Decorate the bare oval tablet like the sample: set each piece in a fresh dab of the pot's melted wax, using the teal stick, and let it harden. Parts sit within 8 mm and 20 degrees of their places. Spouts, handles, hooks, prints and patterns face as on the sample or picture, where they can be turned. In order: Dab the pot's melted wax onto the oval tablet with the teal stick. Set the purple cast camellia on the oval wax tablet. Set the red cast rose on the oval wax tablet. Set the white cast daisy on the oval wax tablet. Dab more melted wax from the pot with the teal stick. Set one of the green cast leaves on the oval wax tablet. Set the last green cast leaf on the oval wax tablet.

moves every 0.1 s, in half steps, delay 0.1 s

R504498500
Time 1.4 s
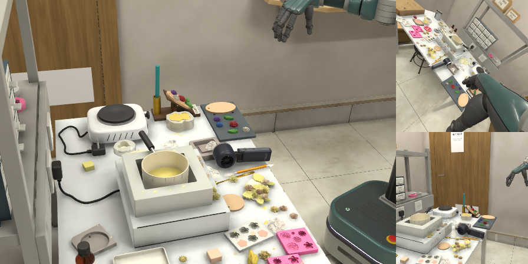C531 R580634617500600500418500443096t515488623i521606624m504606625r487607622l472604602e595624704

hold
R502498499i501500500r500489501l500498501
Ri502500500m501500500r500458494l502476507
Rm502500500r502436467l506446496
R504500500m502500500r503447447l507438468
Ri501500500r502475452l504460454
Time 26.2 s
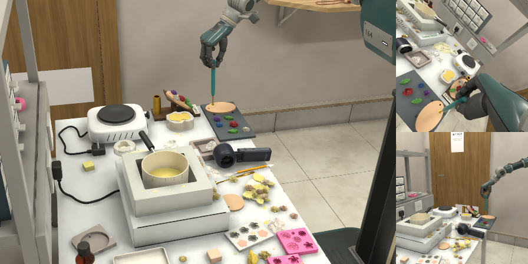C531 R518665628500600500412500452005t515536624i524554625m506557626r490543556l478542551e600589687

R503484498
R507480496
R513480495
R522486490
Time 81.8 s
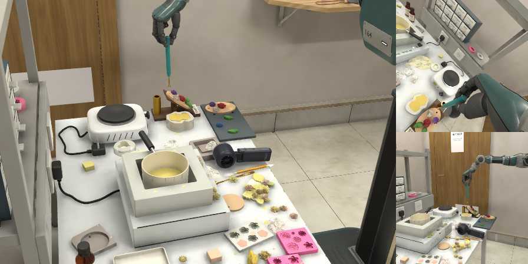C531 R477642617501600501413502452004t514537625i525557626m506555625r490543556l478541551e570597672

R465528495
R487526498
R500516500t503509497i497491496m500499499
hold
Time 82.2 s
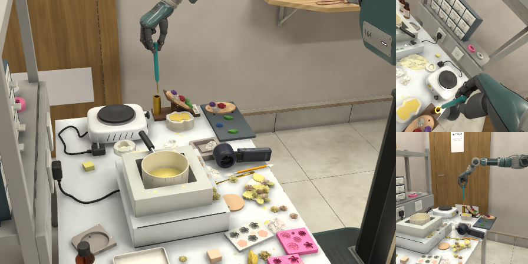C531 R470647617501600501413502452004t514537625i525557626m506555625r490543556l478541551e563599666

R503500498
R503500498
hold
hold
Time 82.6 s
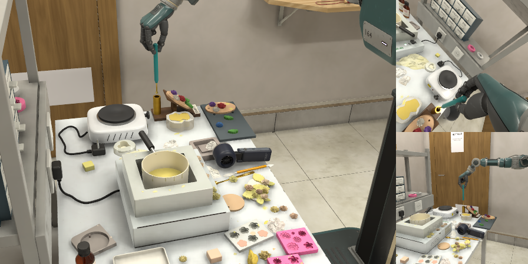C531 R470648617501600501412501452004t514536625i525557626m506555625r490543556l478541551e564599666

hold
R504498500
hold
hold
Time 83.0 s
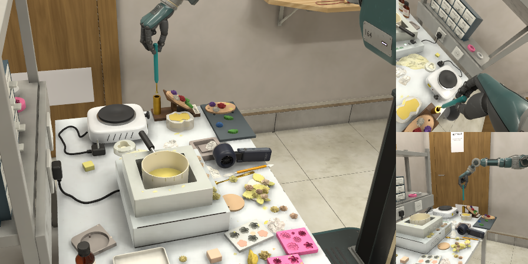C531 R471648617501600501412501452004t514537625i525557626m506555625r490543556l478541551e564599667

hold
R503508498
R503518498502500499500
R503528498
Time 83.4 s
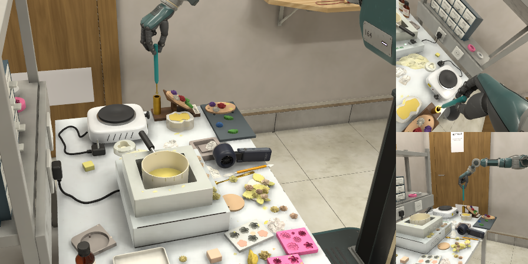C531 R471649617501600501412501452004t514537625i525557626m506555625r490543556l478541551e564599667

R503532498
R503536498
R503540498
R502544499
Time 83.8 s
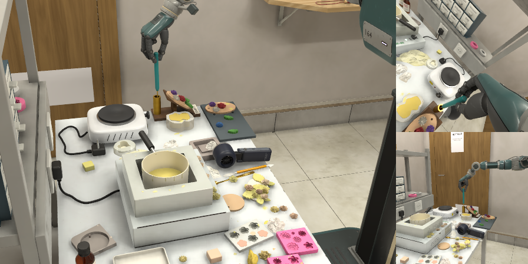C531 R471656617501600502412502452004t514537625i525557626m506555625r490543556l478541551e564602666

R503546498
R503538498
R503530498
R503516498
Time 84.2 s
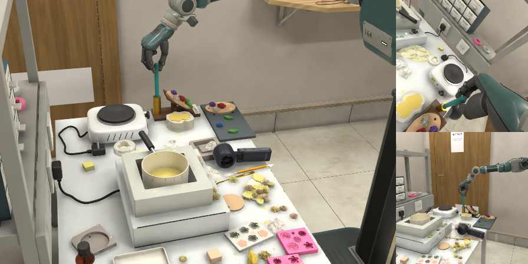C531 R471665617501600502412502452004t514536625i525557626m506555625r490543556l478541551e563605665

hold
hold
hold
R502496499t502505499i499495499
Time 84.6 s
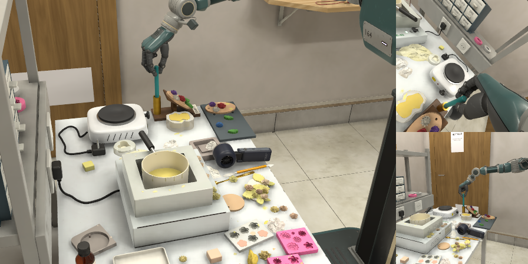C531 R471667617501600502412502452004t514536625i525557626m506555625r490543556l478541551e563606665

Rt500501500i500499500m500499500
R502494499t500499500i500501500m500501500
R503492498t500498500i500502500m500502500
R503482498t500498500m500503500
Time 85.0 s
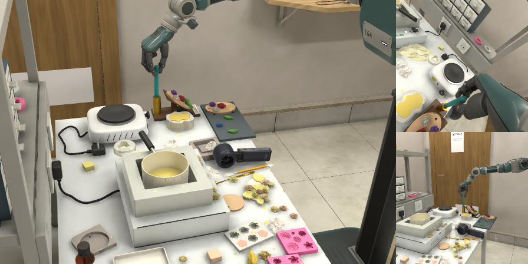C531 R471666617501600502412502452007t514535625i525559626m506555625r490543556l478541551e563606665

R503470498t500497500i500503500m500504500
R503456498t500494499i499506499m500508500r500498503l500500502e500478504
R505448497r500497504l500499503e500478504
R510456494m500506501r500498506l501498506
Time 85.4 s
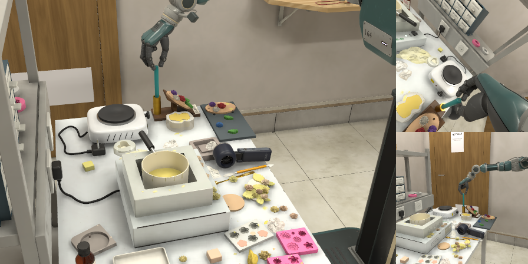C531 R471660617501600502412502452016t514531624i524563626m506561625r490542557l478541552e564603666

R518472492t501498500l500499504
Rr500500503
R507494496r500500502l500500502
Rr500500502
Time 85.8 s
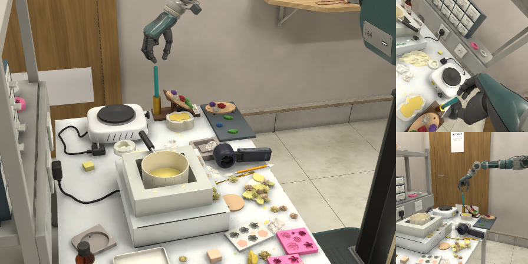C531 R473655616501600502412502452023t515528624i524566625m506565625r490540563l478540556e565601667

Rr500500502
Rr500500502l500500502
Rr500500502
Rt500499501i500502501m500500499
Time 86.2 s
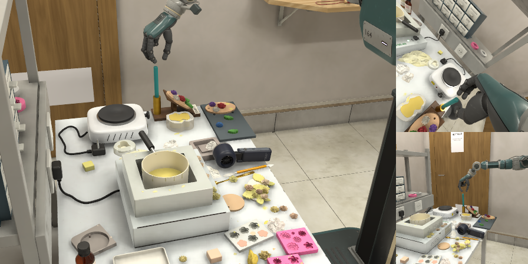C531 R473655616501600502412502452023t515528624i524566625m506565625r490540565l478540559e565601667

Rt500491502i499512503m500492494l501500500
Rt500477502i496526502m499481477
Rt500467499i493533498m500480462
Rt500469497i493528496m500487461
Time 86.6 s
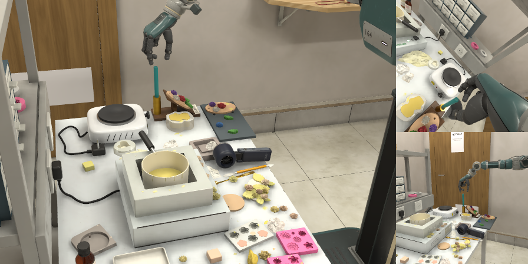C531 R473655616501600502412502452038t515514627i522584628m505551611r490540566l479540559e565601667

Ri494516496m501495474l500499501
hold
Rt500497499m500500494
Rm500501496
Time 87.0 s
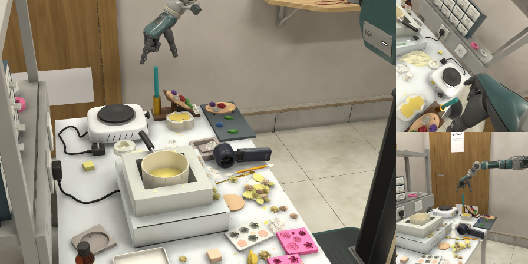C531 R473655616501600502412502452070t515489623i515605624m506542578r490540566l479539560e565601667

hold
R509502495500498500500t500509501i500490501
R520510491500492500500t500515501i500484501
R535522485500484500500t500515499i500484497
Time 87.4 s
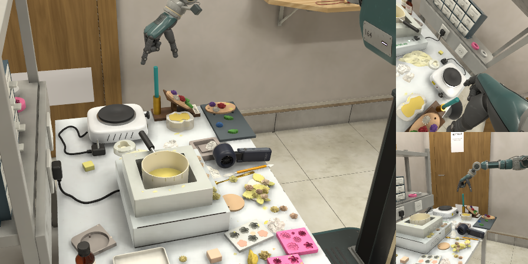C531 R474655616501600502413502451064t515493624i515600625m506544574r490540566l479539560e565601667

R549532477500476500500t500512493i500487489
R564544471500468500500t500512486i501488483
R574554465498462501500t501511484i501490486
R582560463498458501500t501510489i502490493
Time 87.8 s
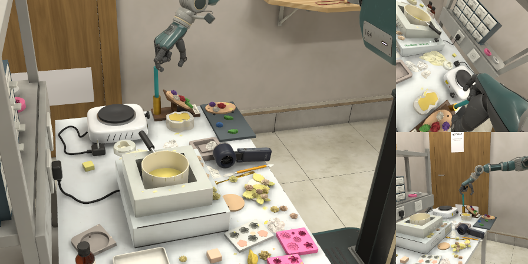C531 R484663611501600502424502435035t515511615i515579612m506544574r490540566l479539560e568603670

R586560461498458501500t501505494i501497498
R586560461500456500500t500503498i500496500
R586562461500456500500t500505499i500498500
R586562461497456499500t500504499i500495499m500500499r500500499l500500499
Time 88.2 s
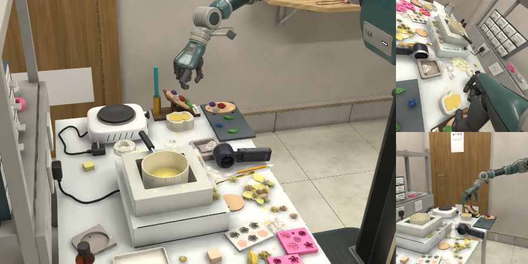C531 R501676603500600502448501415025t516518607i516573608m506544574r490540566l479539560e573606673

R588562460497456499500t500501500i500499500m501500500r500500499e503518498
R586562461499456498500t500501500i500497499e499520494
R583560460500458500500t501506499i501494498m500500498r500500498l500501498e494522490
R576554464500462500500t500501500i500501500m499500500r500500501l500500501
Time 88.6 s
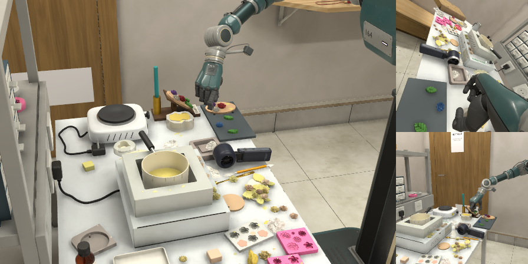C531 R518689595500600501477501403020t516521606i517570607m507544574r490540565l478539559e574610673

R567546469498466501500
R553536477499472498500t500498501
R539526483499480498500m500500501
R523516487500488500500
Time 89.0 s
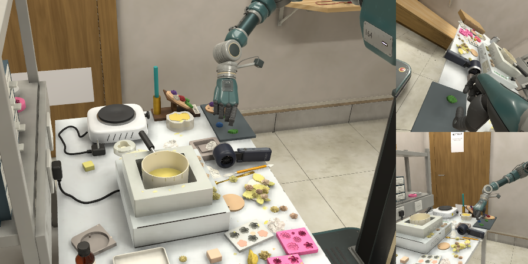C531 R531698589500600500500500400020t516522606i517571607m506544574r490540566l478539560e573614670

R510506494500496500500
R503500498
hold
hold
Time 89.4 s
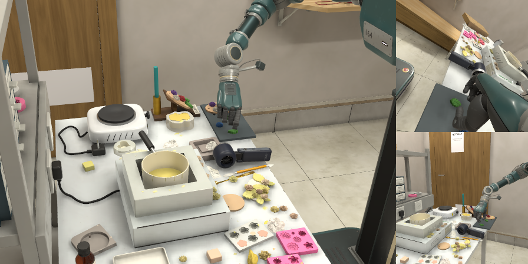C531 R533700588500600500503500400020t517523607i517571607m506543574r490540566l478539560e573616670

R503510496t500501499
R502522492t500504499i500496499m500500499r500500499l501501499
R502528492t500502500i500498500m501500500r500500499l501500500
R502526495t500503500i500497500m500500499l501500499
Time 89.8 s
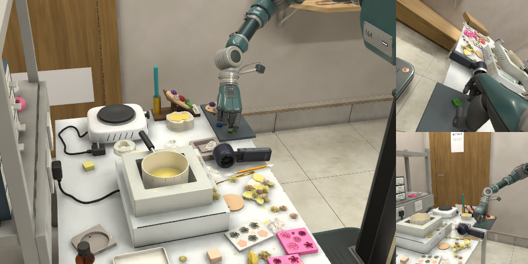C531 R533703587500600500503500400017t517525606i517570607m506543574r490540566l479539560e572617669

R503524498t501507498i501494498m500500497r500500497l500500498
R503522498t500499500i500499500m499500500r500500501l500501500
R502512499t501503499i501496499m500500499r500500499l500500499
Rt500496502i499503502m500500502r500500502l500500501
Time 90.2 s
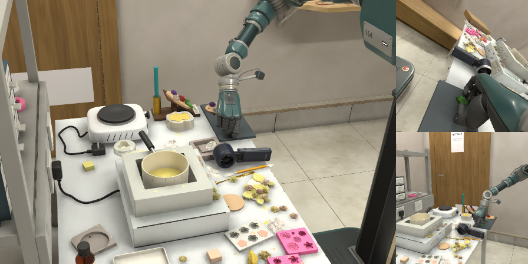C531 R533708587500600500503500400011t517528605i518566606m506543573r490540565l479539559e572620667

hold
Rt499496502i499504502l500500501
Rt500500501i500499501
R501500497t500503501i500496501
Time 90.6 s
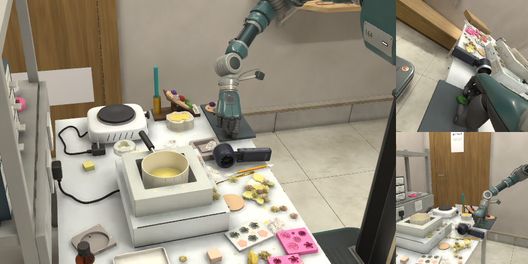C531 R533708587500600500503500400013t517527606i517567607m506543574r490540566l479539559e572620667

R500498496
Rt500504500i500495500
Rt500504499i501495500
Ri501495500
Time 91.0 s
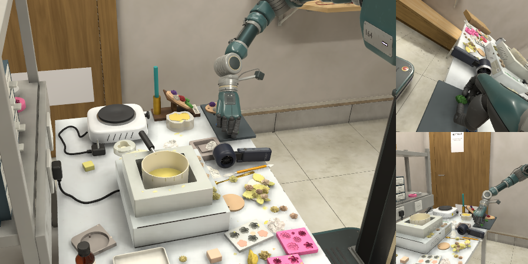C531 R532708586500600500503500400008t517530607i518563608m506543574r490540566l479539559e571620667

R502500499t500498500i500499500
Rt500500499i500498498m500500499r500500498l500500499
Ri500498498m500500497r500500497l501500497
R502498499t501503499i501497499
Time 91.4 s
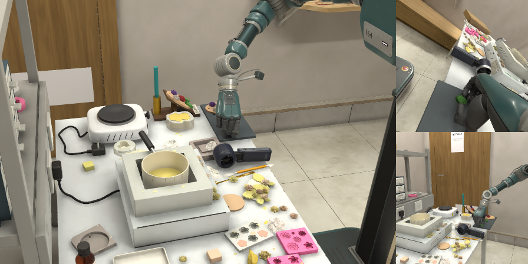C531 R532708586500600500503500400008t517530606i518562607m506543573r490540565l478539559e571620667

R502484499i500497500m500500497r500500497
R502470499500502500500m500500497r500500497l500500498
R501458506500512500500t500503499i500497499m500500497l500500498
R502456515500526500500i501496499m500500497r500501498
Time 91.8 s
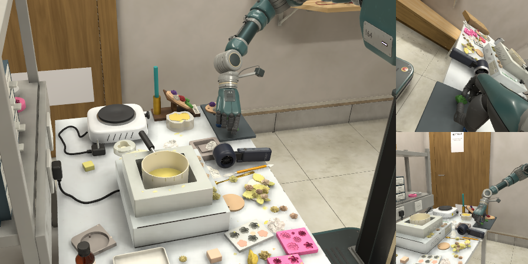C531 R532704587500600500501500400006t518531606i518561608m506543569r490540562l479539556e572619668

R502470529500542500500m500501498r500501498l500501498
R504486535500554500500
R504498539500560500500
R501500538500562500500
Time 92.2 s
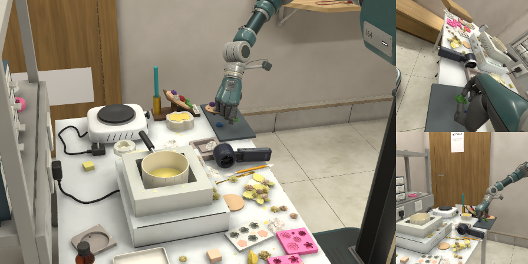C531 R532699593500600500470500405006t518531606i518561608m506544567r490541559l479540554e577612674

R502500536500562500500
R502500536500560500500
R503502537500560500500
R499502539500562500500
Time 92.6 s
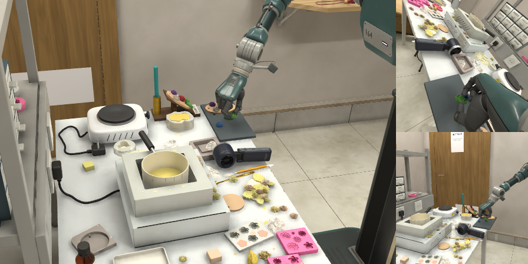C531 R532699601500600500433500426006t518531606i518561608m506544567r490541559l479540554e585610679

R499502539500562500500
R499502539500562500500
R499502539500562500500
R501500538500562500500e503498501
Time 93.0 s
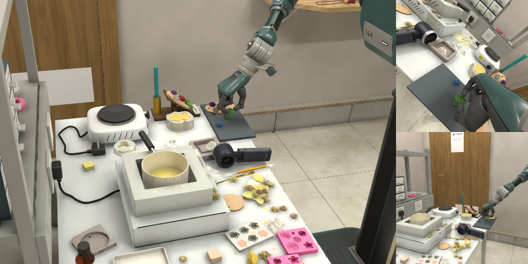C531 R532700610500600500407500462006t518531606i518561608m506544567r490541559l479540554e590610681

R501500538500562500500
R498500538500562500500
R501502538502562499500
R501502538502562499500
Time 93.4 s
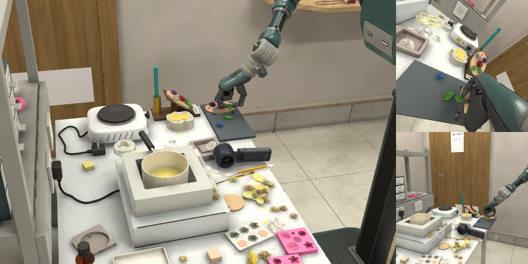C531 R532700618500600499400500506006t518531606i518561608m506544567r490541559l479540554e591611681

R501502538502560499500
R501502538502560499500
R501502538500560500500
R501502538500560500500
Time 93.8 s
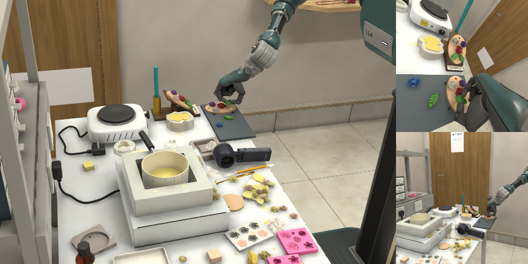C531 R532700627500600500412500548006t518531606i518561608m506544567r490541559l479540554e590614680

R503500533502552499500
R502500524502540499500
R501500513502522499500
hold
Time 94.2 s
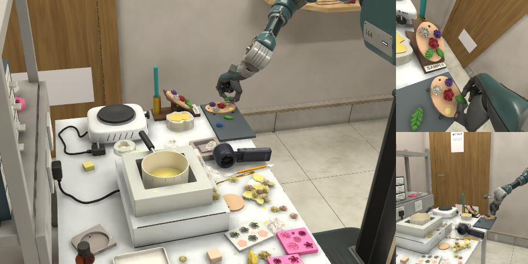C531 R532701633500600500433500574006t518531606i518561608m506544567r490541559l479540554e589618678

Ri501496497m500500499r499501499
hold
hold
R504506500
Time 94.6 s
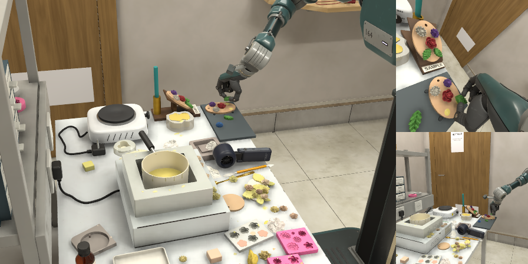C531 R532701633500600500434500575006t518531606i519561608m506544566r490541559l478540553e589619678

R506514503501498502500
R506518503
R504516500
R503516498
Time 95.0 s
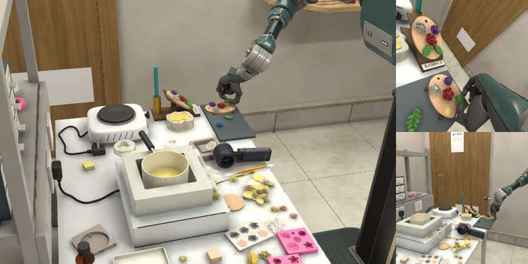C531 R532704634500600500433500575006t518531606i519561608m506544566r490542559l478540553e589619678

R503516498
hold
hold
R502504499
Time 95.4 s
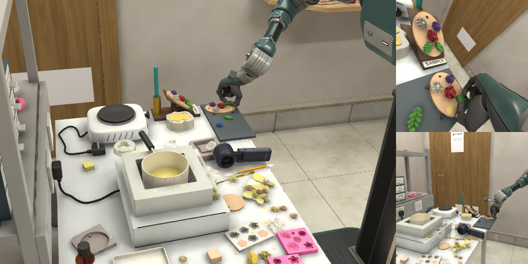C531 R532706634500600500433499575006t518532606i519561607m506544566r490542559l478540553e589621677

hold
Rt500501500i500496499
R502502499i500499500
R502500499499500498500t500499500i500501500
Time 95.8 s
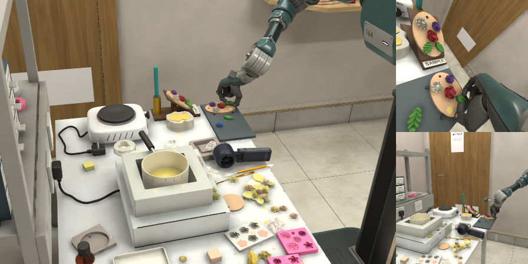C531 R532706634499600500433499574006t518532606i519561607m506544566r490542559l478540553e589621677

hold
Rt500497500i500502500
R503498498t500497500i500503500
R503494498t499494501i499506500m500500501r500500501l500500501
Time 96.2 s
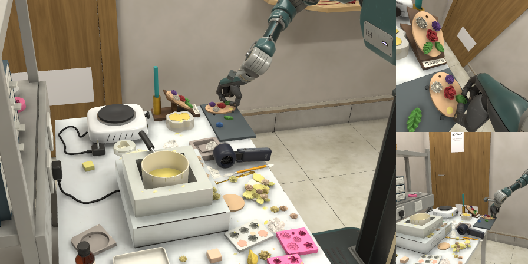C531 R532706634500600500433500575009t518530606i519562607m506544566r490542559l478540553e589621677

R502482499t499495500i499507500m500499504r500499503l500499502
R501470497500498500500t499497500i499504501m500500506r501498503l500499504
R501462490501482502500m500500506r501498503l501499504
R501462481501464502500m500500504r500499503l501499504
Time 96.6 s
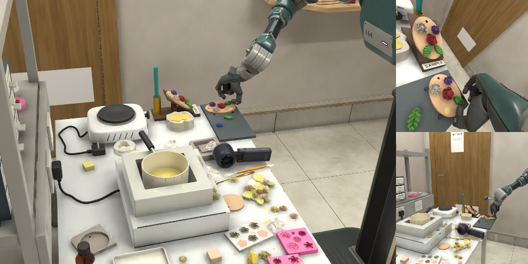C531 R532702634500600500432500573017t517524606i518569607m506544570r490540562l478539556e589619678

R501476477500448500500m500500503l501500502
R500490472500440500500r500500502
R502500471498438501500r500500502l500500501
R501502469498438501500
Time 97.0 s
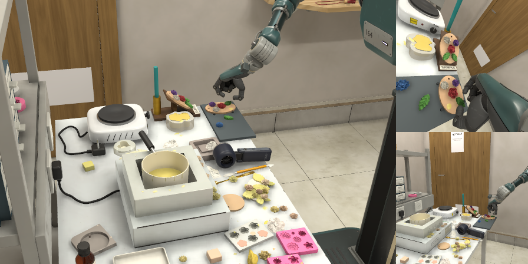C531 R532698629500600501410500543017t517524606i518569608m506544574r490539564l479539559e591612681

R501502469498438501500r500501501
R500500472500438500500r500501501
R500500472500438500500
R500502472498440501500
